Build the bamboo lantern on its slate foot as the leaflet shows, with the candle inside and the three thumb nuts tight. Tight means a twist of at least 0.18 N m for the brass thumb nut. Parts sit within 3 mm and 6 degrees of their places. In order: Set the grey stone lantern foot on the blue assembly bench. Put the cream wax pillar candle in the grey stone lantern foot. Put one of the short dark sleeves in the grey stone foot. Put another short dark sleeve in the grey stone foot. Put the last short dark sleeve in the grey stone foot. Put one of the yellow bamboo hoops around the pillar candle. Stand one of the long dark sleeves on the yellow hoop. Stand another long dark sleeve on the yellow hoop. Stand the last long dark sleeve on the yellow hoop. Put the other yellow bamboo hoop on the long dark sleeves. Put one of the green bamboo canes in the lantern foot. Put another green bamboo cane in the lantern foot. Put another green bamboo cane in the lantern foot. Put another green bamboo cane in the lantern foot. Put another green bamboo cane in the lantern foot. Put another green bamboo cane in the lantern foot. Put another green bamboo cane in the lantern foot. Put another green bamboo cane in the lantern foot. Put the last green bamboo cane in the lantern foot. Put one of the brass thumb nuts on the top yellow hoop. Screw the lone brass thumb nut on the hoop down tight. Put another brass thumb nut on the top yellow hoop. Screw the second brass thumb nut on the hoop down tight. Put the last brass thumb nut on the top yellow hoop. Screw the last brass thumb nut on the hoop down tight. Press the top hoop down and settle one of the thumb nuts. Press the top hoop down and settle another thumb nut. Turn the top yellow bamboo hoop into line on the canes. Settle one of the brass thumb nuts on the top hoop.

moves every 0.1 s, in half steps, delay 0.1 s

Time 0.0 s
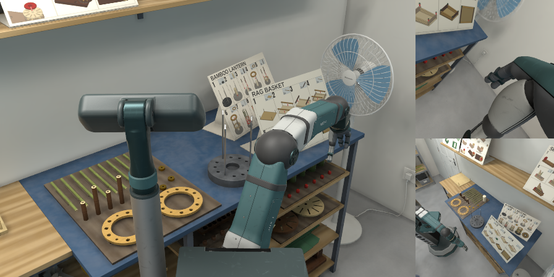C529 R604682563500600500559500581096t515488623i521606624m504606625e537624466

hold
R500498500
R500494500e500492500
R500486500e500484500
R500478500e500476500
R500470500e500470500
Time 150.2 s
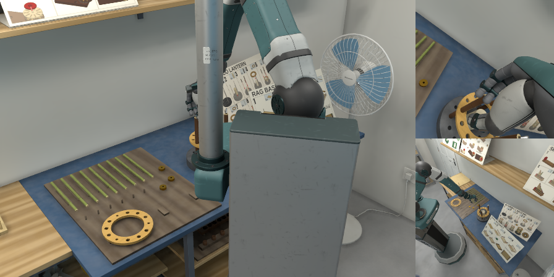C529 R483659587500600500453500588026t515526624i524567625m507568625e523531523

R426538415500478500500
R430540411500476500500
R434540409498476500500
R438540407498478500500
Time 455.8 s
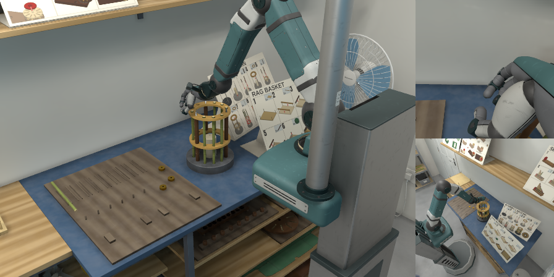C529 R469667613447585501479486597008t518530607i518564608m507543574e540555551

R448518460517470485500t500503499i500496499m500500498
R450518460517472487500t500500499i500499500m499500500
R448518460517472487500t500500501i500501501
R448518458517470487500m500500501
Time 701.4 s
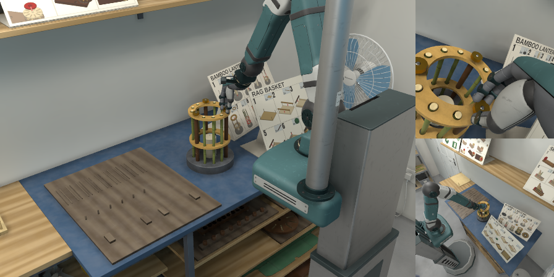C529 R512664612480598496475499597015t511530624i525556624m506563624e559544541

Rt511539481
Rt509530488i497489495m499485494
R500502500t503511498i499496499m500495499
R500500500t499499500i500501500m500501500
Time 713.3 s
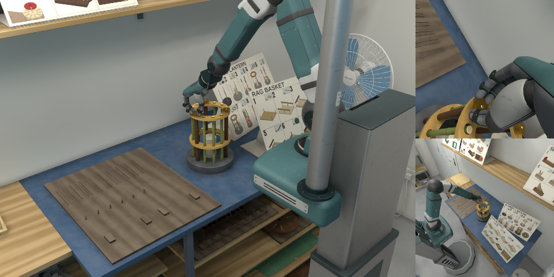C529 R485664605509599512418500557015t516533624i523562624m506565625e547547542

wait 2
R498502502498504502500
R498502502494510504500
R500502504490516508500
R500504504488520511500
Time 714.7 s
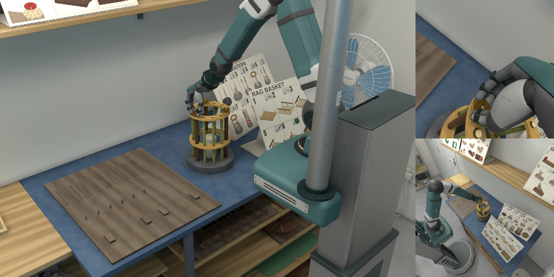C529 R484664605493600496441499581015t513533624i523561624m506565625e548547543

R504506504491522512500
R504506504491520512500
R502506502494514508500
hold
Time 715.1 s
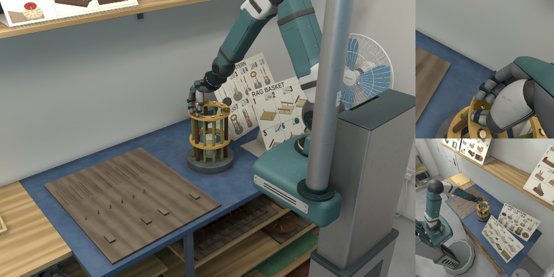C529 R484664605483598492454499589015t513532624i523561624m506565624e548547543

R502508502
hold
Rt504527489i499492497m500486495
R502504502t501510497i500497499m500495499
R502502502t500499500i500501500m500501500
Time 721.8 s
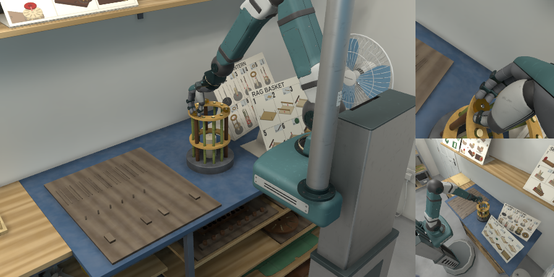C529 R485664605488599494447499585016t509533624i523563624m507566624e548547543

R498508502492514508500
Rt514537482
hold
hold
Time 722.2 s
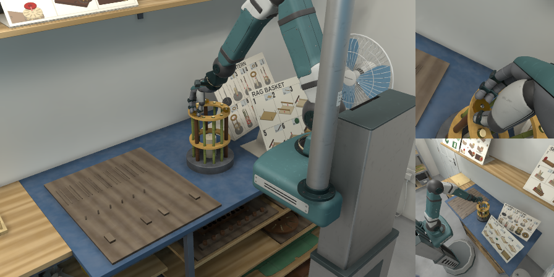C529 R485664605482598491455499589016t509533624i523562624m507566624e548547543

R498506502t507520493i499496498m499490496
R498504502t499500500i500499500m500499500
R498502502t499498500i500502500m500502500
R498498502t500496500i500504501m500504501
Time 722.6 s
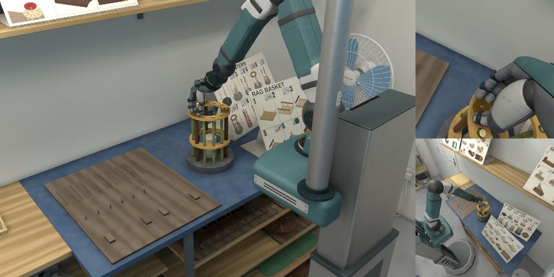C529 R484664605482598491455500589017t509532624i523563624m507566624e548547543

R498496500t503491500i500509501m500508501
R498494500500502502500t506491500i500509501m500509501
R500496500t505494500i500503500m500502500
Rt504499500m500498500
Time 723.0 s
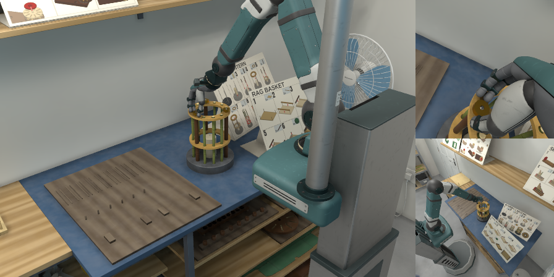C529 R484664605482598491456500590033t511524624i523571625m507573625e549547542

Ri500499500
hold
hold
R500500500502496498500
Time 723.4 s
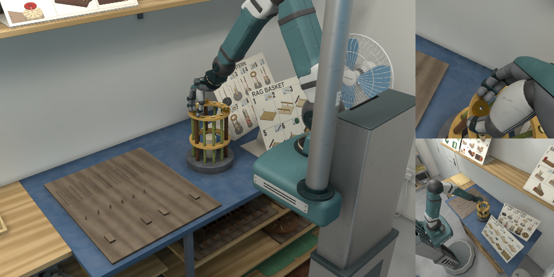C529 R484663605481598491456500590034t515522624i523571625m507571625e549547542

R500500500504490494500
R500498500506486492500
R500498500508482490500
R498500498509476486500
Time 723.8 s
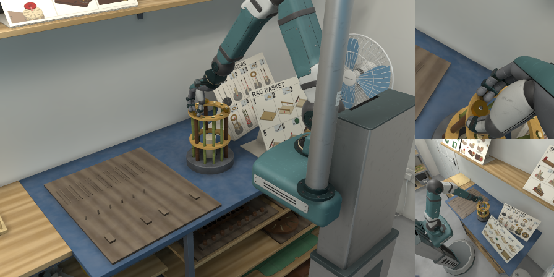C529 R484663606486599493449499586033t515522624i523571625m507571625e549547542

R498500498511474483500
R498500498511474485500
R500498498513474485500
R500500498513472485500
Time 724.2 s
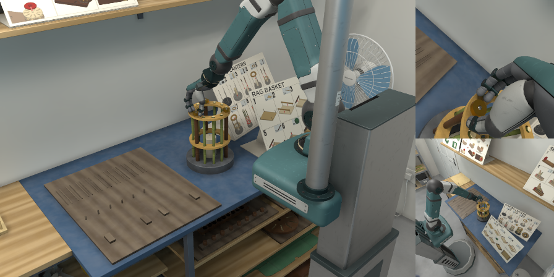C529 R485663606498600500434499575033t515522624i523571625m507571625e548547542

R498502498511474485500
R498506496509478488500
R498508496510480492500
R498506496508486494500
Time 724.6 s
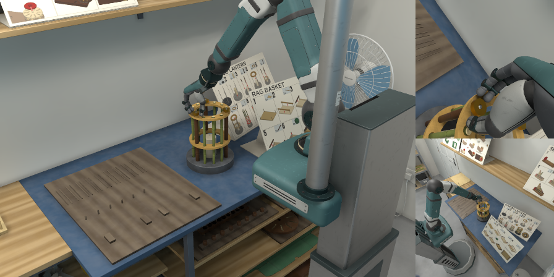C529 R485664605507599509421500562033t515522624i523571625m507571625e548547542

R498504498506490496500
hold
Rt500503500i500499500m499498500
Rt500509499i500497500m499496499
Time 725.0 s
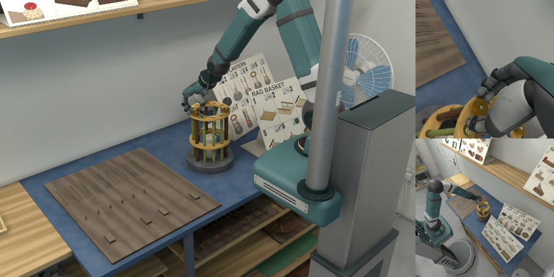C529 R484664605509599513417500556033t515523624i523571625m507571625e547547542

Rt501519495i499492498m499491497
Rt503527491i499486496m500487495
Rt502523492i499487497m500489497
Rt502523491m500488496
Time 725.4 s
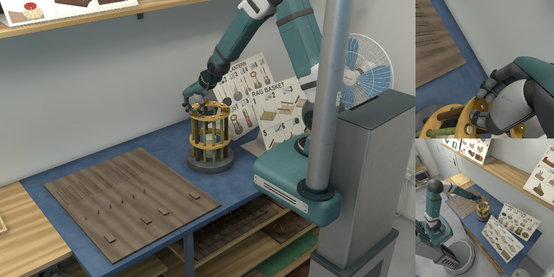C529 R485665605509599513417500556017t516532622i523563623m506566623e547547542

Rt502523491m499487495
Rt502526490i499491498m499485495
Rt502527489i499490497m499484494
Rt502529488i498489497m500483494
Rt503530487m500483493
R500502502498504502500
R500504502494508504500t503532485i498489496m499482492
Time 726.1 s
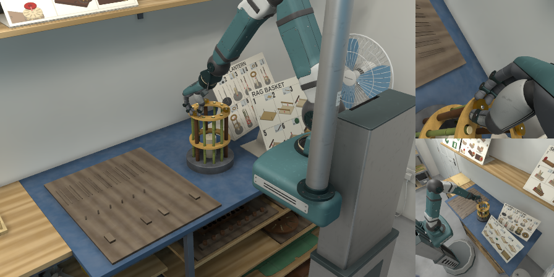C529 R484664605509599513418500557015t516532623i523561624m506565625e547547542

R500504502492514506500
R500504504488518509500t503533484i499488496m499481491
R500504504488522509500
R502504504488522511500
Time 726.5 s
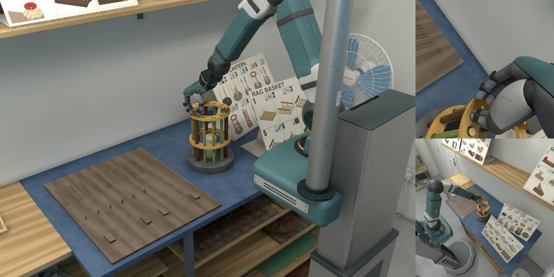C529 R484665605505600506424500565015t514532623i523560624m505565624e547547542

R502504506488522511500
R502504506488522511500t506534484i498492497
R502504506488522511500
R504504506489524513500
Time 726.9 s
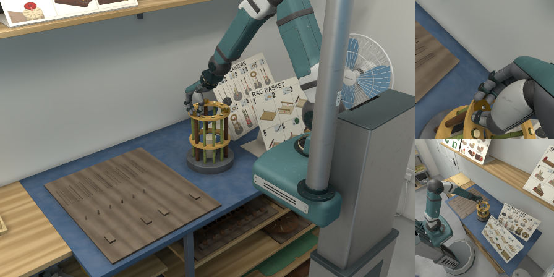C529 R484665605498600498435500576015t512532623i524559624m505565625e547547542

R504504504491524512500t509534484m500480491
R504506504491522512500
R504506504491522512500
R504506504491522512500
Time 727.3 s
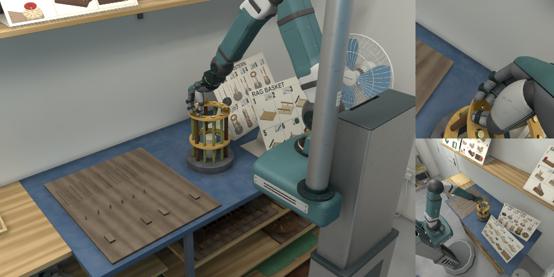C529 R484664605488599493447499585015t512532623i524559624m506565624e548547543

R504506504492518510500
Rt510534484
R502506502
hold
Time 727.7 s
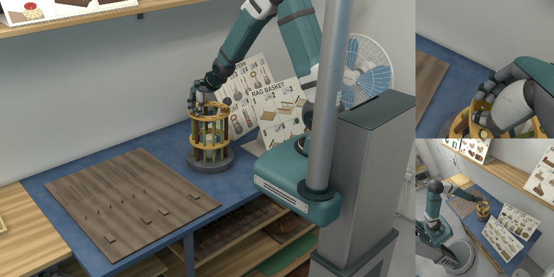C529 R484664605482598491455499589015t512532623i524559624m506565624e548547543

hold
Rt505519494i499496499m500489497
R502502502t499500500i500499500m500499500
R502500502t499498500i500502500m500502500
R502498500t500496500i500504500m500504500
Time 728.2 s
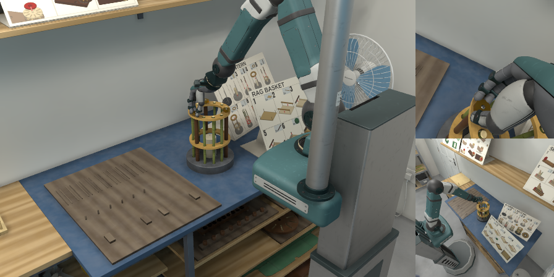C529 R484664605482598491455499589017t513531624i524560624m506565624e548547543

R502496500t501493500i500508500m500507501
R502494500t502492500i500509500m500508501
R500494500t502495501i500508501m500504501
Ri500504501m500498501
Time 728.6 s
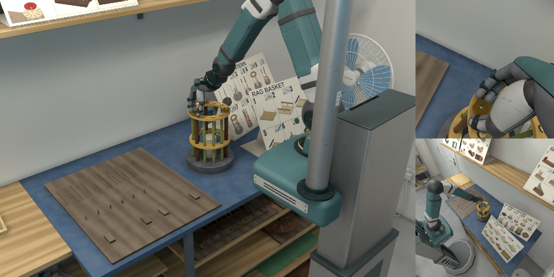C529 R484664605482598491456500590030t513524624i524567624m506572625e549547542

Rt501501500m500497500
Ri500499500
hold
R500500500502496498500
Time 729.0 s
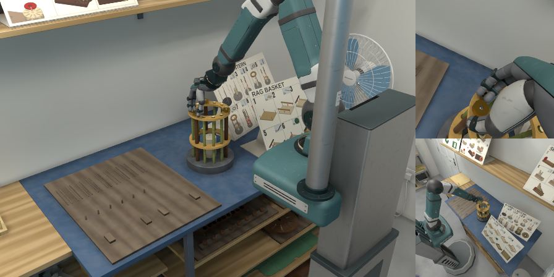C529 R484663605482598491456500590033t515523624i524571625m506571625e549547542

R500500500504492496500
R500500500508486492500
R500500500509480488500
R498500500509476486500
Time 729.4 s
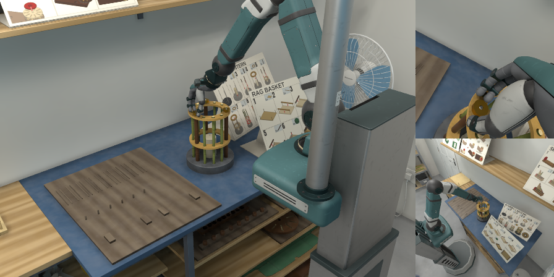C529 R484663605485599493451499587032t515523624i524571625m506571625e549547542

R498500498511474485500
R500498498511474485500
R500498498511474485500
R498500498511474485500
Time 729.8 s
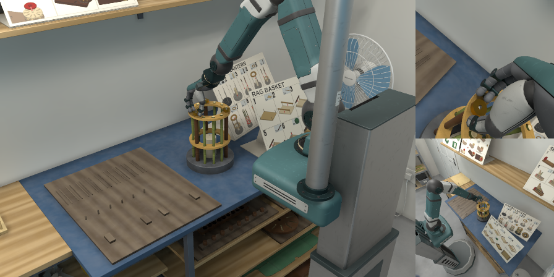C529 R485663605497600499435499576032t515523624i524571625m506571625e549547542

R498504498511474485500
R498506496511476487500
R498506496510480492500
R498506496508486494500
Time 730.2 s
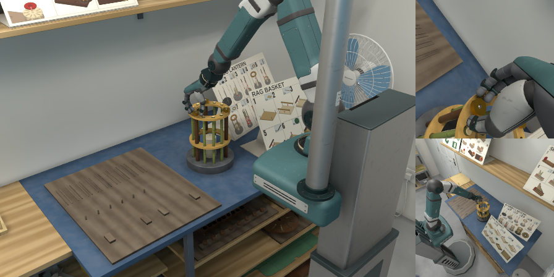C529 R485664605506599508422500563032t515523624i524571625m506571625e548547542

R498504496506490496500
R500502498
hold
hold
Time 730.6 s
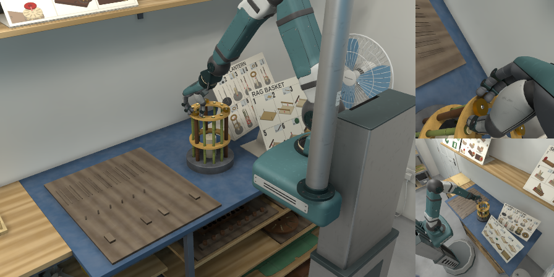C529 R485664605509599513417500556032t515524624i524570625m506571625e547547542

Rt500503500i500495500m500496500
hold
Rt500503501m500496500
Rt500503501i499494500m500495500
Rt500504500i499494500m500501500
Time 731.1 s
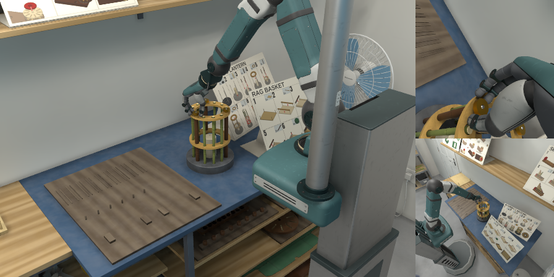C529 R485664605509599513417500556027t515525624i525568626m506568625e547547542

Rt500506500i499493500m500501500
Rt501506500i499492499
Rt501505500i499491499
Rt501506500i499490499
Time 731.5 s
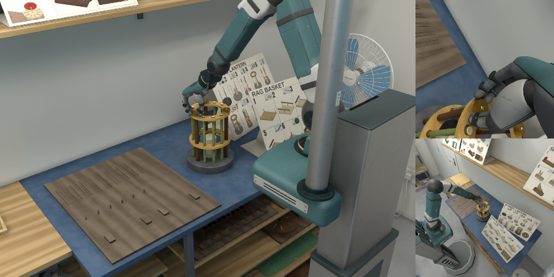C529 R484664605509599513417500556022t514529625i525565627m506568625e547547542

Rt501502500i499490499
Rt501502499i499489498
Rt502510497i498491497m500496499
Rt503525491i496486494m500489496
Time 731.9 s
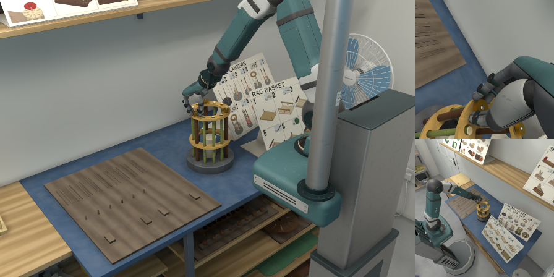C529 R484664605509599513417500556019t514530625i526560627m506568625e547547541

Rt505537483i494481491m499484493
Rt506539481i494478490m499483493
hold
Rt502531484i497479490m500482492
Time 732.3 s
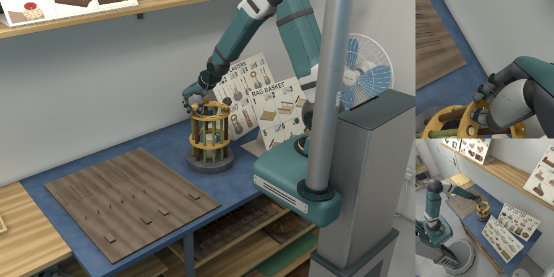C529 R484664604509599513417500556010t517537623i522558626m506567625e547547541

R506502508t499523488m500487494
hold
Rt498521488i493482492m499488495
Rt498522488i492481492m499487495
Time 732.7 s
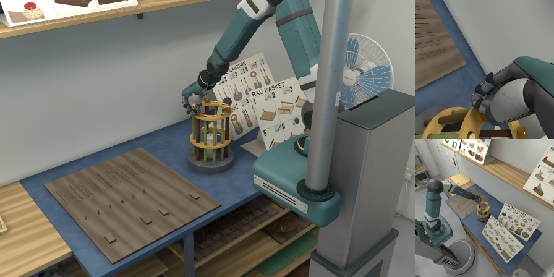C529 R484664604509599513417500556000t522549619i528554625m506560623e547547542

Ri490482493
hold
Rt499522487i493478490m499487494
hold
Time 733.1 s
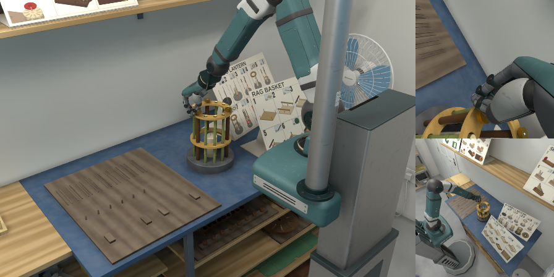C529 R484664604509599513417500556000t521550620i527555626m506559623e547547542

R502500502500500500500
Rm500487494
Rt500522487
hold
Rt503515491i493484493m500489495
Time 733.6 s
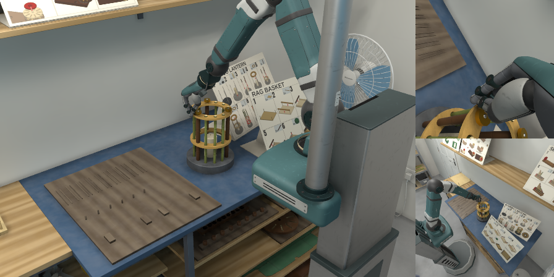C529 R483664605509599513417500556000t516557617i525549624m505556622e547547542

hold
hold
Rt502512493i494486492m500490495
Rt500497501i497498496m500498498
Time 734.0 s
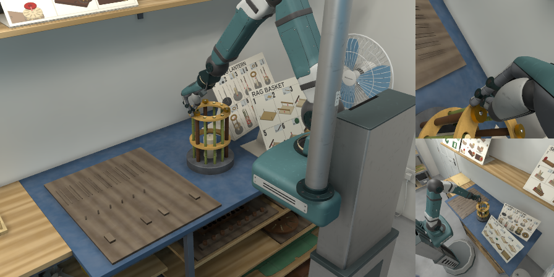C529 R483664605509599513417500556000t517558617i526548625m506556623e547547542

Rt498474508i501515500m500510502
Rt499468508i503522500m500516503
Rt498467508i503520501
Rt497464509i502517502
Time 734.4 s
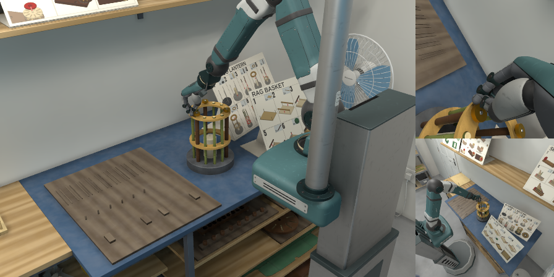C529 R483664605508599513417499556000t516556616i525557623m506562624e547547541

Rt496461507i499506501
Rt495458507
Rt495455506
Rt493453505
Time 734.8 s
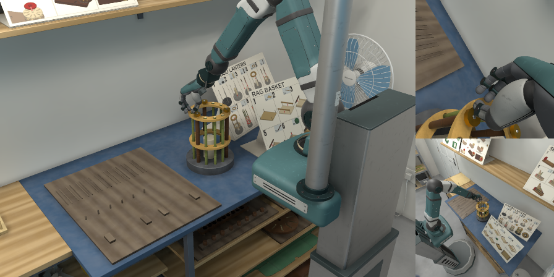C529 R482663605508599514417498556015t520543619i526573625m506572625e547547541

Rt492452503i499499500m501500500
Rt494457500
Rt494459499i499499500
Rt494462499
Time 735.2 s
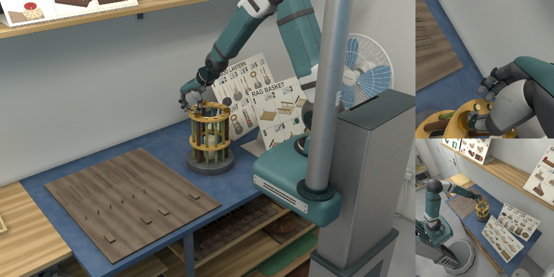C529 R482661605508599514417498556031t518526623i525573625m506572625e548547541

Rt494465499
Rt490469499
Rt489470499
Rt487473499
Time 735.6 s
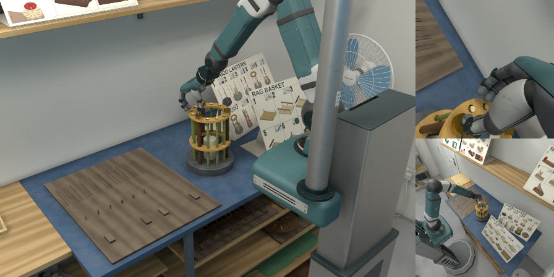C529 R482661605508599513418499557037t522520624i524572625m507572625e548547541

Rt486475499
Rt485476499
Rt484477499
Rt483479499
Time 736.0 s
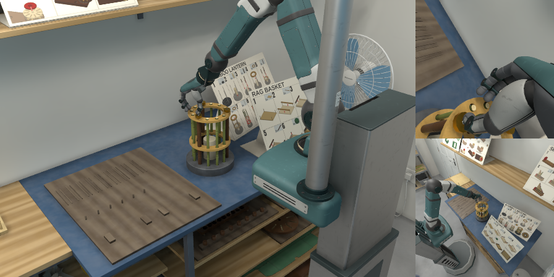C529 R482661605508599513418500557034t521523623i524572625m507572625e548547541

Rt483480499
Rt483481499
Rt482482500
Rt482483500
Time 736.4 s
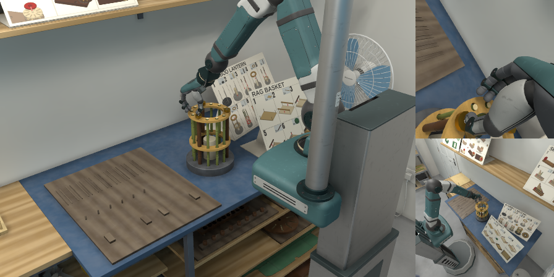C529 R483662605508599513418500557033t520524621i524572625m507572625e548547541

R512518499t482483500
R512512501t482483500
R512504501t486485500
R502492500t503501502
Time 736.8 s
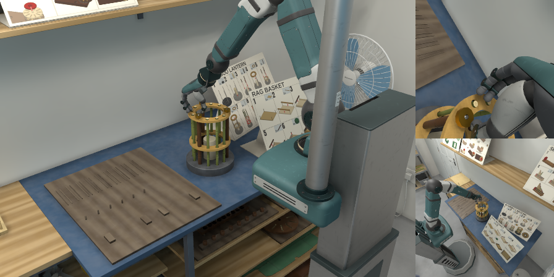C529 R485663605509599512418501557043t505514621i524572625m507572625e548547541

R498484496t511510504
R498482498500500500500t512511503
R500486502t508507502
hold
